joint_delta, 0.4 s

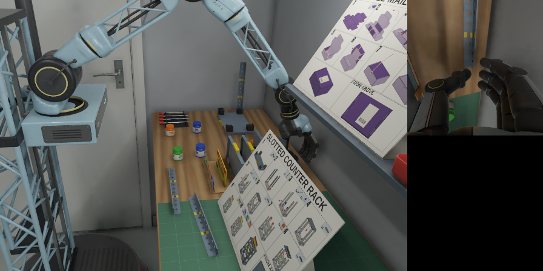R joints 0 51 -4 90 11 19 -12, 892 -37 875, 35 0 -94, 94 0 35, 16, tips 0 -21 176, 30 18 178, 0 19 178, -30 18 178. Torso joints 549. Base. Camera 349 -1068 1509, 15 88 -45, 99 -15 3

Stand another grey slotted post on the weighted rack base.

R498538500474502488506501t500499500i500499500m500500500r500500499 B500500500
